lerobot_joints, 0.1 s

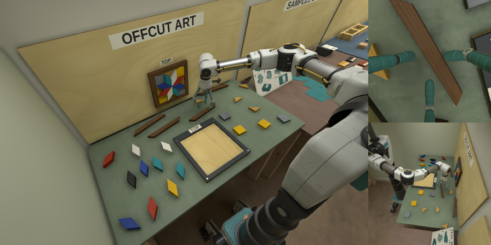R joints 84 23 -98 77 86 -79 -77, 670 -95 60, 0 0 -100, -67 74 0, 48, tips 0 -31 200, 26 15 199, -26 15 199. Torso joints 433. Base. Camera -1 397 788, 61 -31 -73, -50 -87 -5
{"j1.pos": 83.9, "j2.pos": 22.8, "j3.pos": -97.8, "j4.pos": 77.1, "j5.pos": 86.2, "j6.pos": -78.7, "j7.pos": -76.7, "grip.pos": 27, "thumb_x.pos": 0.0, "thumb_y.pos": -30.6, "thumb_z.pos": 199.6, "index_x.pos": 26.3, "index_y.pos": 15.2, "index_z.pos": 199.4, "middle_x.pos": -26.2, "middle_y.pos": 15.2, "middle_z.pos": 199.4, "t1.pos": 432.9, "forward.pos": 0.0, "left.pos": 0.0, "turn_left.pos": 0.0}

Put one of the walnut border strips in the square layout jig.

{"j1.pos": 82.4, "j2.pos": 21.9, "j3.pos": -98.2, "j4.pos": 76.0, "j5.pos": 85.3, "j6.pos": -77.4, "j7.pos": -76.6, "grip.pos": 28, "thumb_x.pos": 0.0, "thumb_y.pos": -30.4, "thumb_z.pos": 199.7, "index_x.pos": 26.5, "index_y.pos": 15.3, "index_z.pos": 199.9, "middle_x.pos": -26.5, "middle_y.pos": 15.3, "middle_z.pos": 199.9, "t1.pos": 432.9, "forward.pos": -0.1, "left.pos": 0.1, "turn_left.pos": 0.0}
